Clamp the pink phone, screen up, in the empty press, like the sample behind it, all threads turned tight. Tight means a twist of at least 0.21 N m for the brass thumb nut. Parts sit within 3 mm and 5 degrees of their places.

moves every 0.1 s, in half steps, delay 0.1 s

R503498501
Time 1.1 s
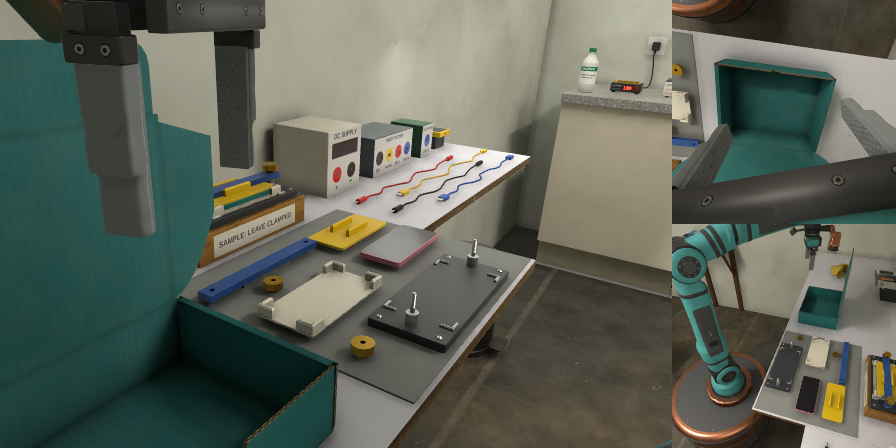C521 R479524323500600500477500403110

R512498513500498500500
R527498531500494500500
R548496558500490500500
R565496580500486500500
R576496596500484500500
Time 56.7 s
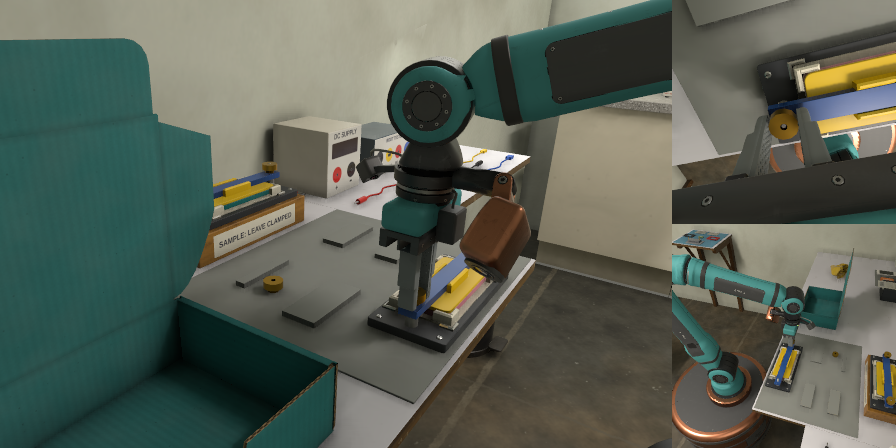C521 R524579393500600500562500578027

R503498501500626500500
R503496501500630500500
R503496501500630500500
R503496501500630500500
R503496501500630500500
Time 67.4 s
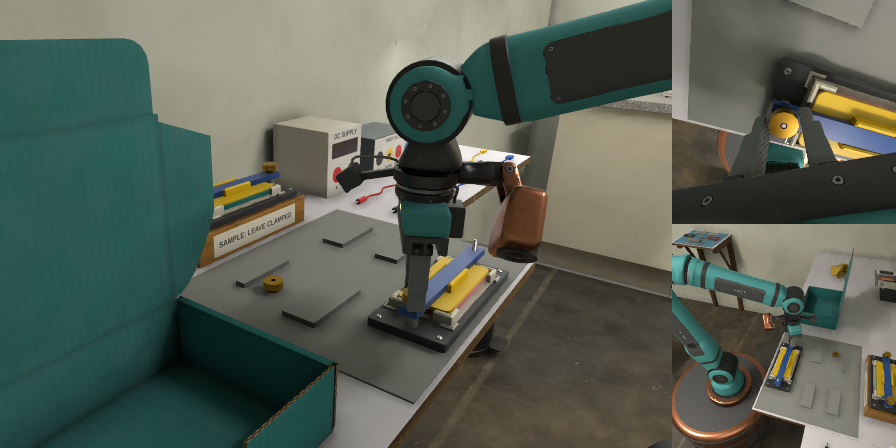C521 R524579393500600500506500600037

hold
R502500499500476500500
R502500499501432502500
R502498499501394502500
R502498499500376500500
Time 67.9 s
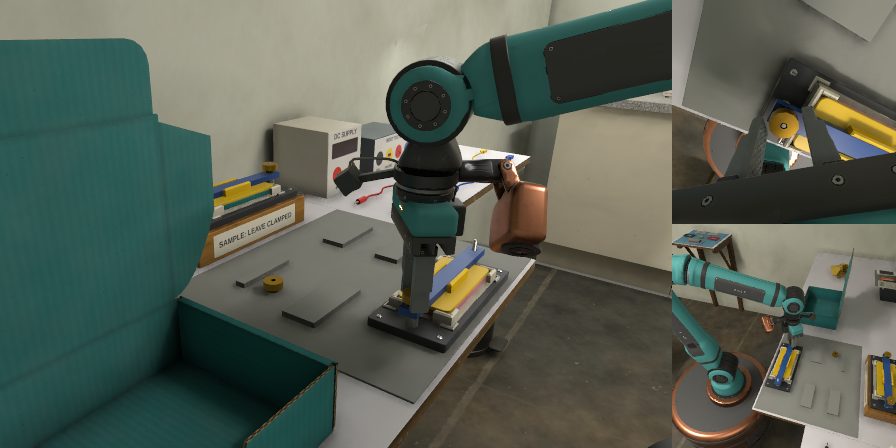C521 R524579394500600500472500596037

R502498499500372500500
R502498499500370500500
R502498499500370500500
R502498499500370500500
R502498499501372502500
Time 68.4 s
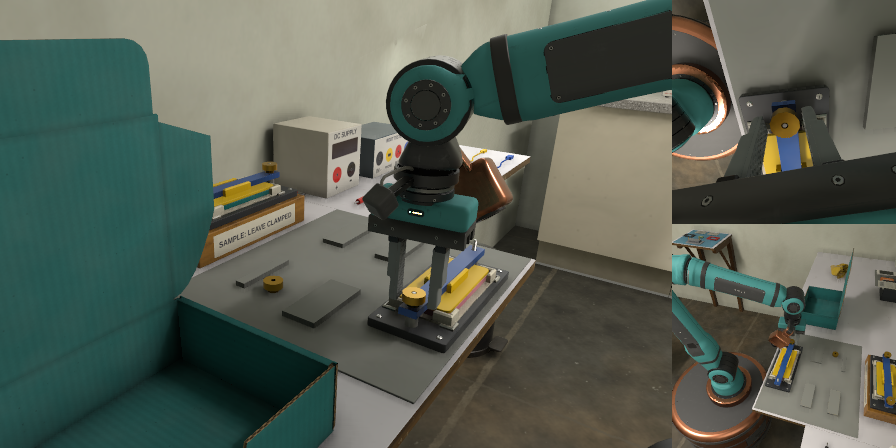C521 R524579393500600500404501527037

R502498499501372502500
R502498499501372502500
R502498499500370500500
R502498499500370500500
R502498499501370502500
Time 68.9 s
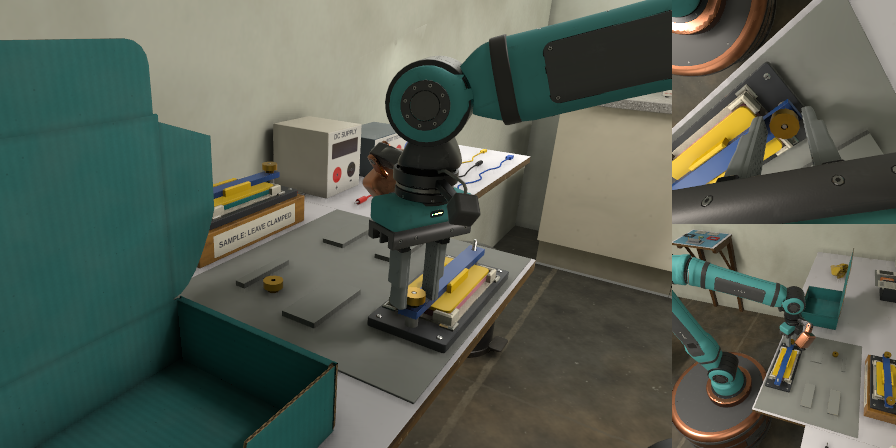C521 R524579393501600500426500433037

R502498499501372502500
R502498499501372502500
R502498499500372500500
R502498499500370500500
R503498501500394500500
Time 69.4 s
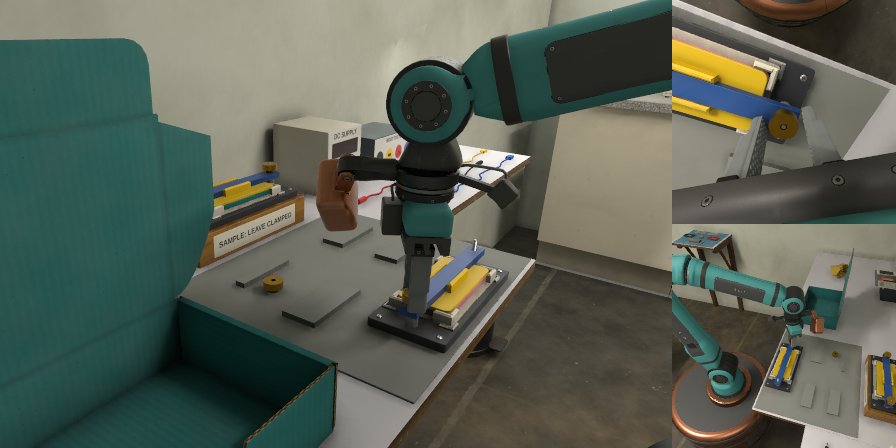C521 R524579393500600500518500402037

R503498501498438501500
hold
hold
R502498499500500500478
hold
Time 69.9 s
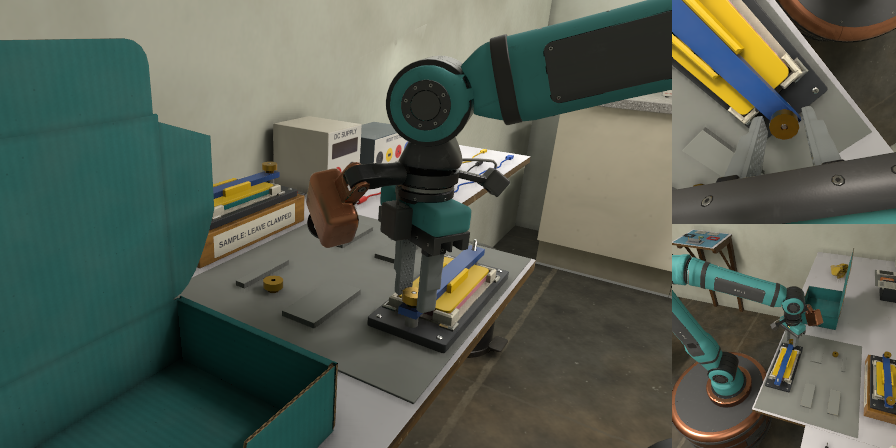C521 R524579394500600500544500410037

hold
hold
R502498499500526500500
R502498499500570500500
R502498499500608500500
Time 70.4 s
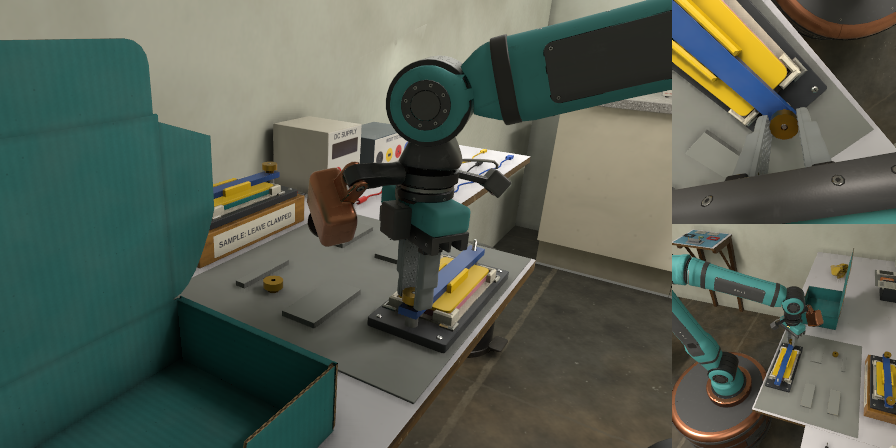C521 R524579394500600500529500404027

R502498499500626500500
R502498499500630500500
R502498499500630500500
R500498500500630500500
R502498499500630500500
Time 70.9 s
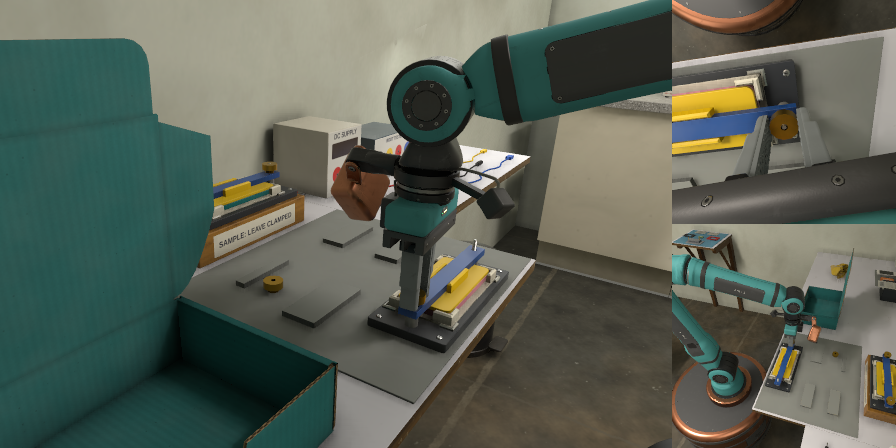C521 R524579393500600500435500424027

R503498501500632500500
R503498501500632500500
R503498501500632500500
R503498501500630500500
R503498501499630498500
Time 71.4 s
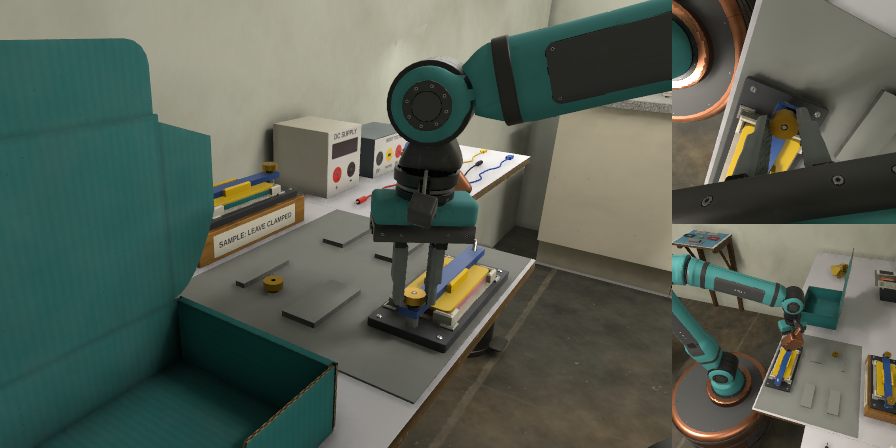C521 R524579393499600500401499516028

R504498501499632498500
R504498499499608498500
R502498499500564500500
hold
hold
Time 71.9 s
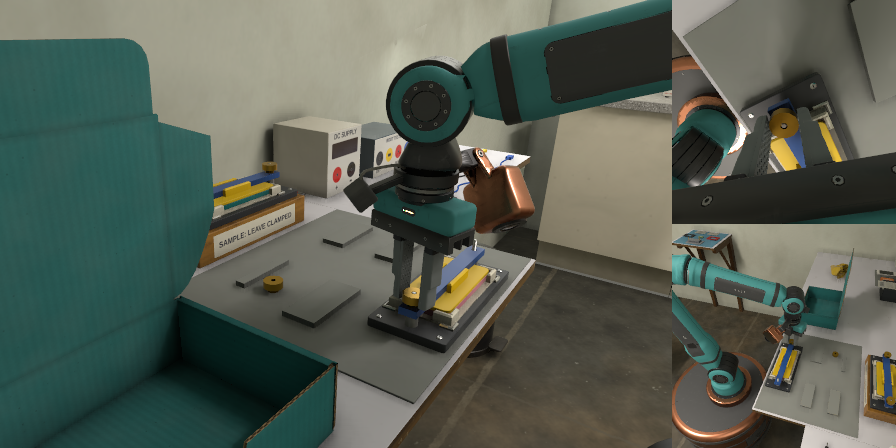C521 R524579394500600500434500575027

hold
hold
hold
R502498499500500500513
hold
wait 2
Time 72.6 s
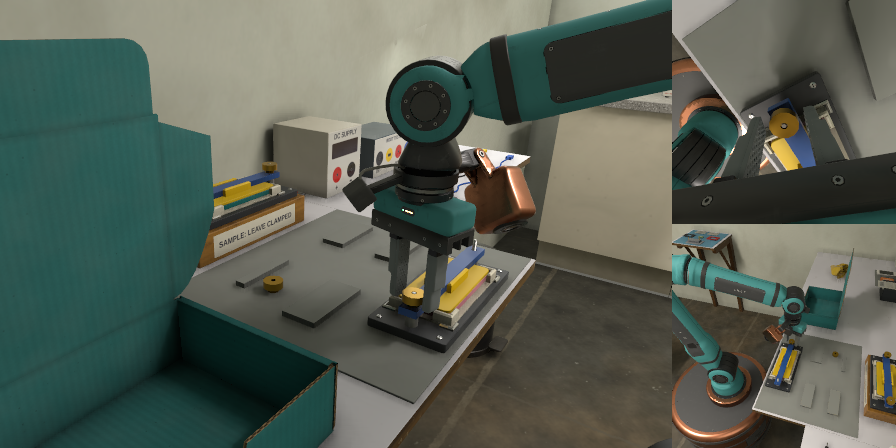C521 R524579394500600500434500575040

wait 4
R502500499
hold
hold
hold
R500474500500496500509
R491454505500486500500
R462456520500450500500
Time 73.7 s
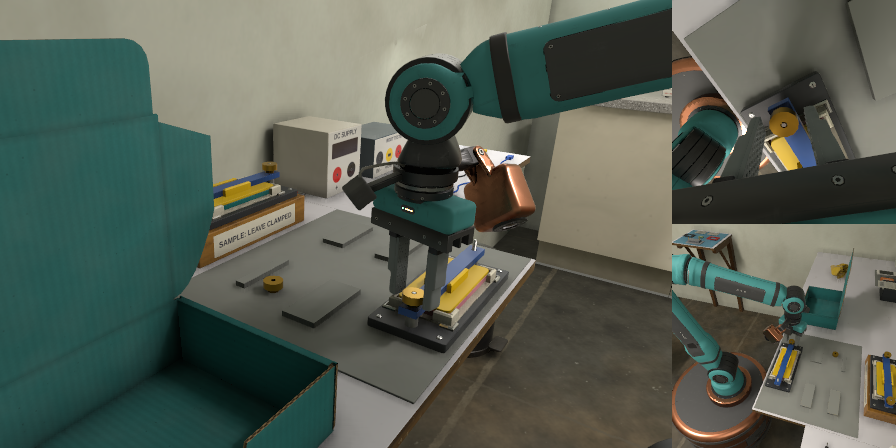C521 R524576394500600500432500573049

R434474537500412500500
R411492549500386500500
R405498551500378500500
R405498551501376502500
R407498550501376502500
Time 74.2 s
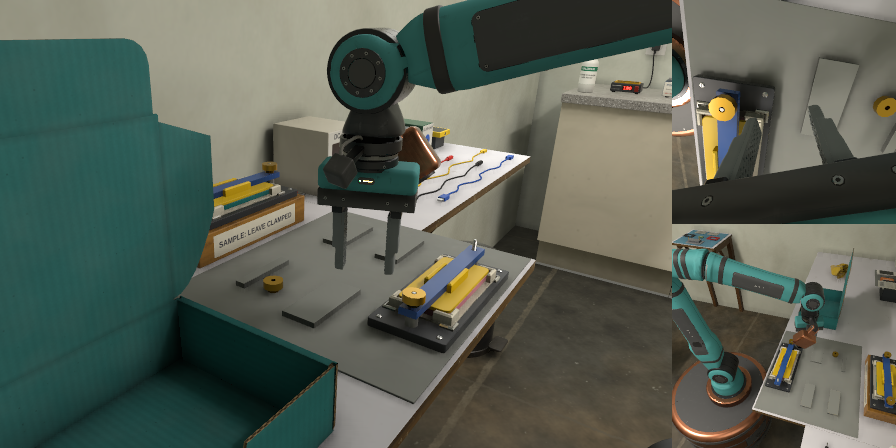C521 R505573404501600500400501501049

R407498552501376502500
R407500552501376502500
R409508550501380502500
R416516545501388502500
R439532534501420502500
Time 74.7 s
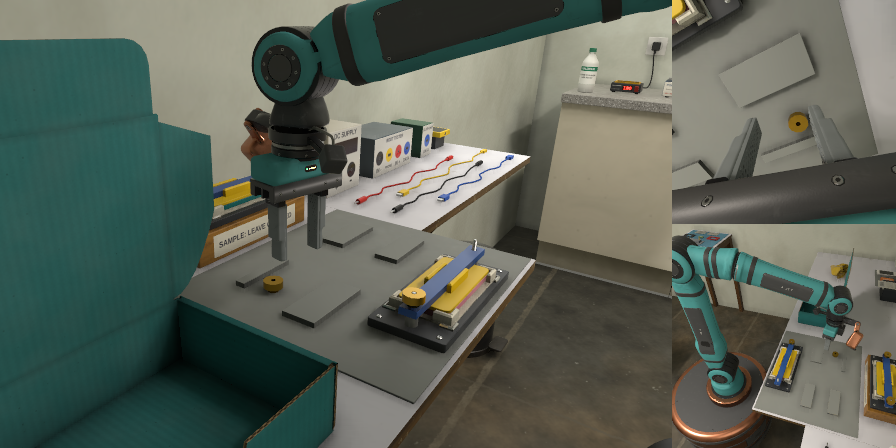C521 R484574415500600500441500419049

R466542519501454502500
R487534506501482502500
R498516501
hold
hold
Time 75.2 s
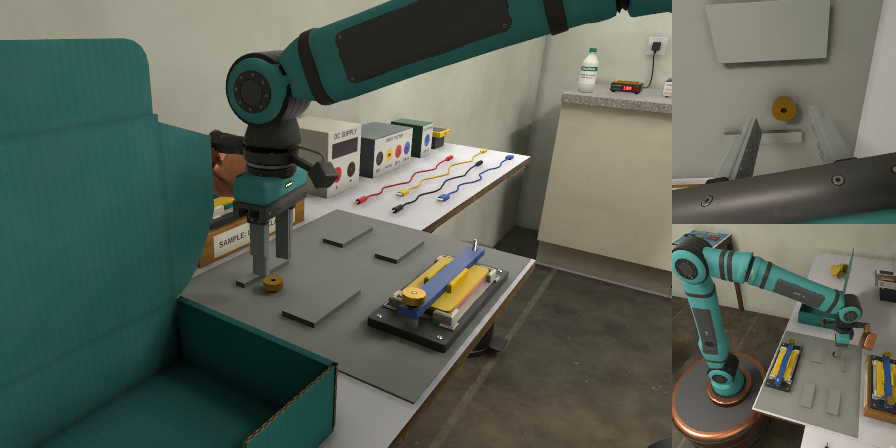C521 R480580418500600500460500408049

R502498499500500500500
R502500499
R502512499
R501524497
R501534497
R502536499
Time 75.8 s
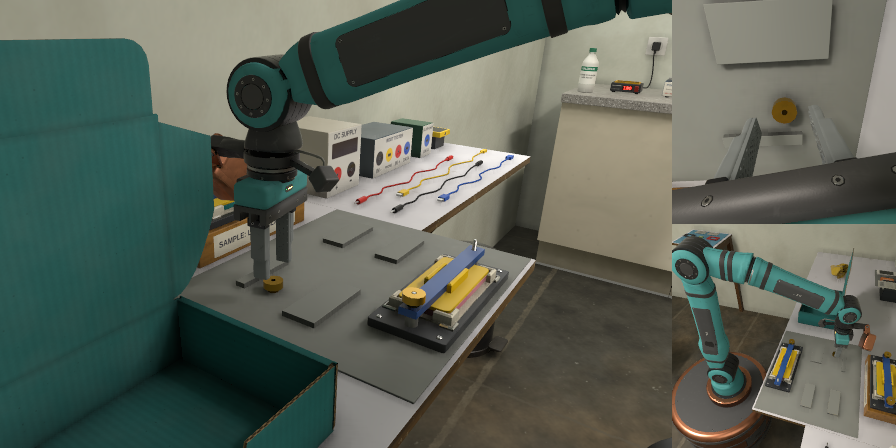C521 R480583418500600500460500408049

R502530499
R502522499
R502512499
hold
R502500499
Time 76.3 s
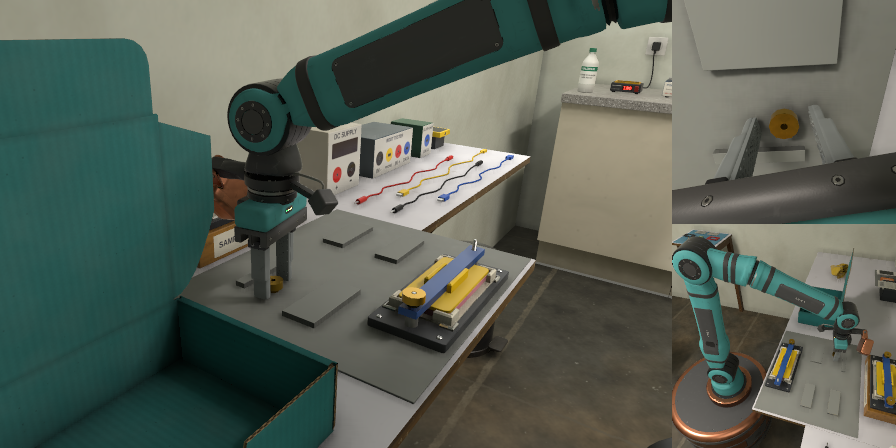C521 R480589418500600500460500408049

R501498497500500500466
hold
hold
hold
hold
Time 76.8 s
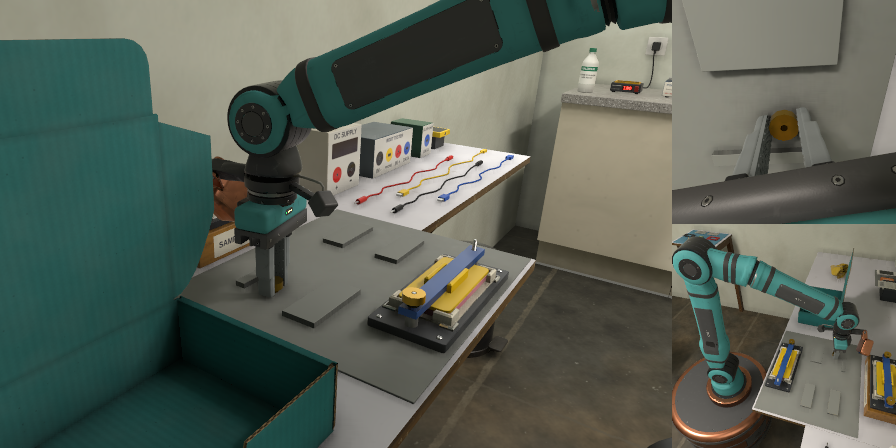C521 R480589418500600500460500408027

hold
R502474499
R503448501
R509418501500494500500
R520408504500482500500
R554422512500450500500
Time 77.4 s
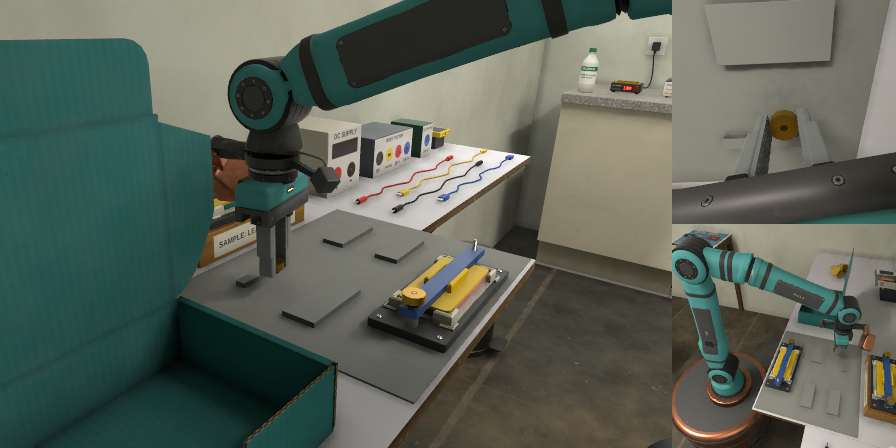C521 R481578418500600500464500407027

R586448521500420500500
R610476529500398500500
R616490529500392500500
R616498529500392500500
R616498529500392500500
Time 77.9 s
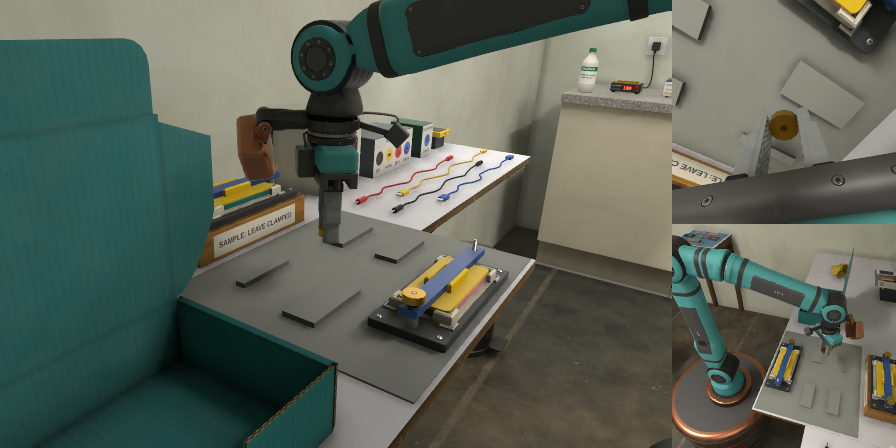C521 R504571424500600500535500406027

R614498529500394500500
R611498528502394499500
R611498528502396499500
R611498528501396497500
R610498529501398497500
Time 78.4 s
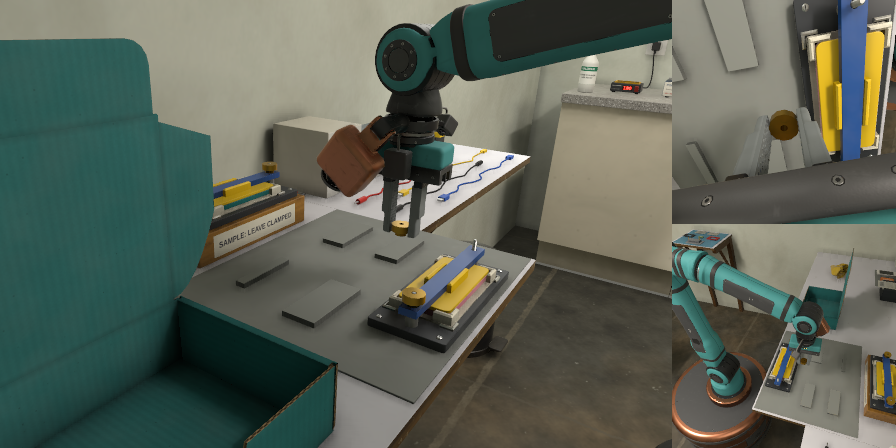C521 R529571430499600500593501463027

R609498527501398497500
R607498527501400497500
R591506522501416497500
R566516517501438497500
R539520511499464498500
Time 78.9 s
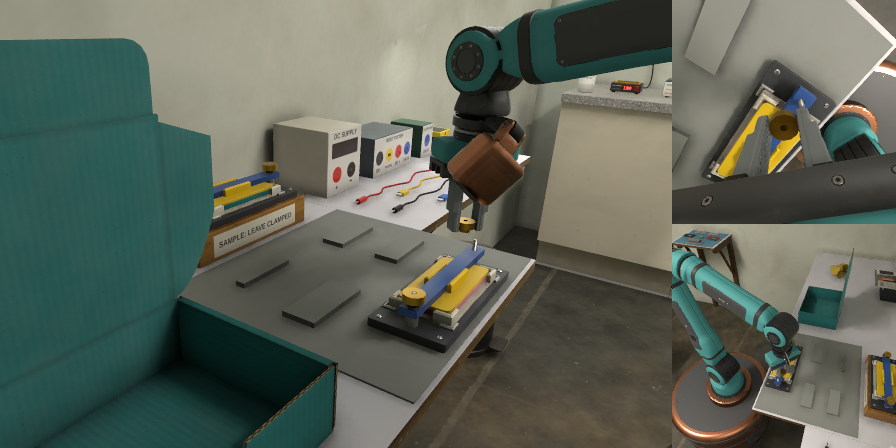C521 R550573435500600500595501532027

hold
R505502503500496500500
hold
hold
R502500499
R502504499
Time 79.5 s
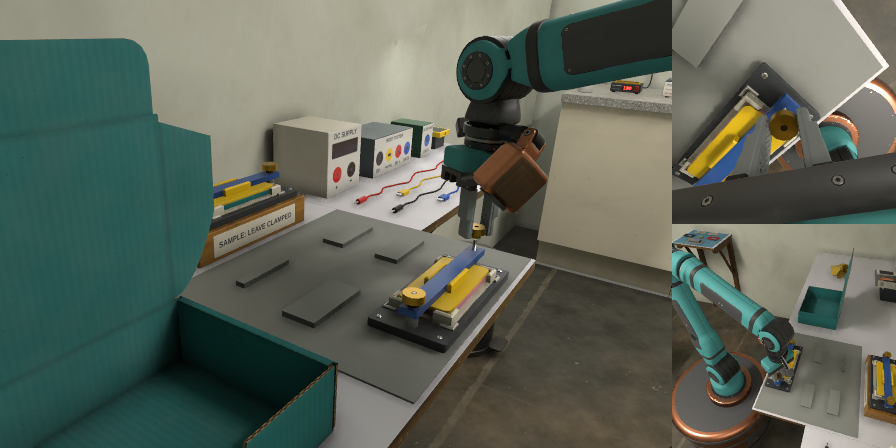C521 R552575436500600500592500538027

R502508499
R502508499
R502510499
R502512499
R502516499
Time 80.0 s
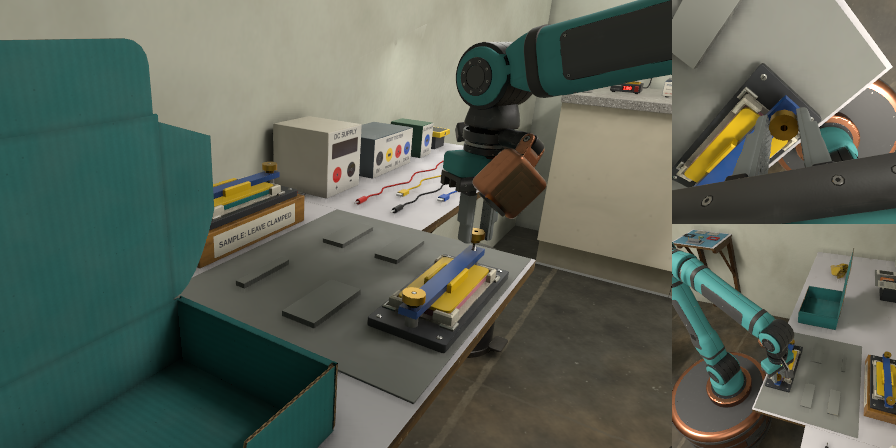C521 R552577436500600500592500538027

R502514499
R502508499
hold
hold
R502502499500546500500
R502502499500592500500
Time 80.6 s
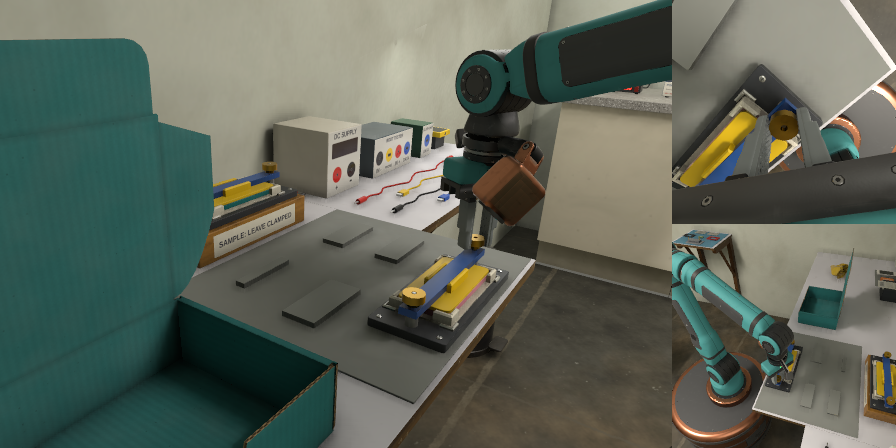C521 R553579436500600500593500537027

R502502499500624500500
R500502500500630500500
R500502500500632500500
R500502500500632500500
R500502500500632500500
